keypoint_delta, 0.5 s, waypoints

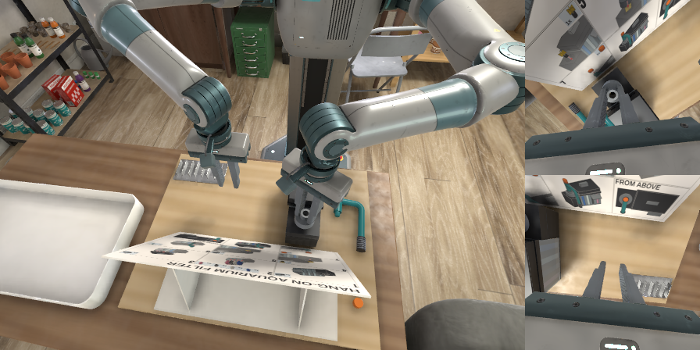R -115 578 380, 0 100 0, -98 0 18, 30. L 74 572 280, -5 100 -6, -77 0 64, 23. Base. Camera 696, -4 82 57, 100 5 0

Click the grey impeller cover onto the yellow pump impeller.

R500500500501500500501500500 L494504493527500496492500525 B500500500
